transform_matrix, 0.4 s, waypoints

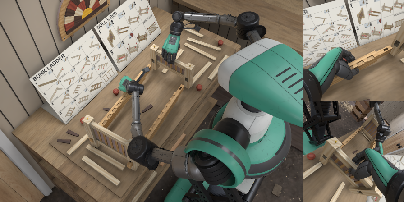R 485 -300 187, 0 0 -100, -26 97 0, 12, tips 17 34 124, 20 62 126, 4 58 126, -13 54 122, -28 55 109. L 591 -91 109, 0 -45 -89, -100 5 -2, 18, tips 16 -29 124, 22 -63 125, 5 -62 126, -13 -60 122, -28 -59 109. Base. Camera -42 623 1320, 34 -47 -82, -81 -58 0
right matrix: -0.967 -0.256 -0.003 0.485 -0.256 0.967 -0.002 -0.300 0.003 -0.002 -1.000 0.187; gripper: 0.012; thumb: 0.017 0.034 0.124; index: 0.020 0.062 0.126; middle: 0.004 0.058 0.126; ring: -0.013 0.054 0.122; little: -0.028 0.055 0.109
left matrix: -0.051 -0.999 -0.002 0.591 -0.893 0.047 -0.447 -0.091 0.447 -0.021 -0.894 0.109; gripper: 0.018; thumb: 0.016 -0.029 0.124; index: 0.022 -0.063 0.125; middle: 0.005 -0.062 0.126; ring: -0.013 -0.060 0.122; little: -0.028 -0.059 0.109
base: 0.000 0.000 0.000

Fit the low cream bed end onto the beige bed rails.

right matrix: -0.964 -0.265 -0.002 0.484 -0.265 0.964 -0.002 -0.291 0.002 -0.002 -1.000 0.179; gripper: 0.000; thumb: 0.019 0.066 0.108; index: 0.020 0.046 0.121; middle: 0.004 0.049 0.122; ring: -0.012 0.049 0.120
left matrix: -0.049 -0.999 -0.005 0.590 -0.893 0.046 -0.447 -0.091 0.447 -0.018 -0.894 0.110; gripper: 0.003; thumb: 0.019 -0.062 0.109; index: 0.021 -0.048 0.120; middle: 0.005 -0.051 0.121; ring: -0.012 -0.054 0.120; little: -0.028 -0.058 0.109
